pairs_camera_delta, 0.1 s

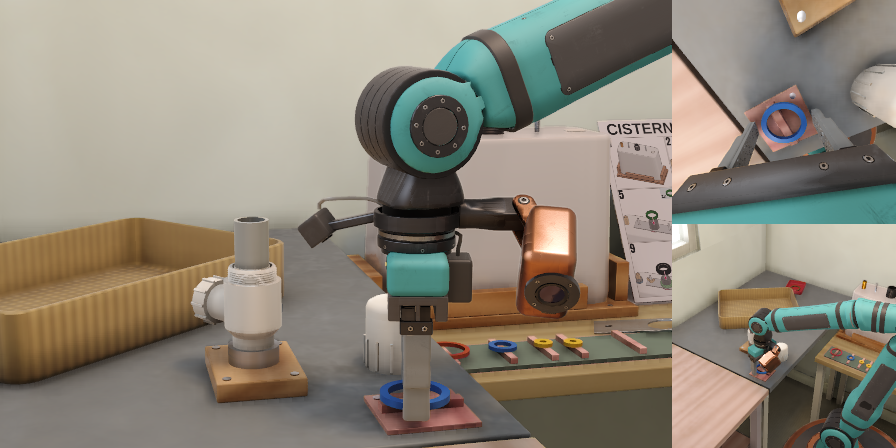R 66 137 872, 0 98 20, 5 -20 98, 75. Camera 326, 0 -98 -19

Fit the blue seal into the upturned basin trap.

position x=+1 y=+0 z=+0 rotation rx=+0.0 ry=-0.1 rz=+0.0 grip=-27
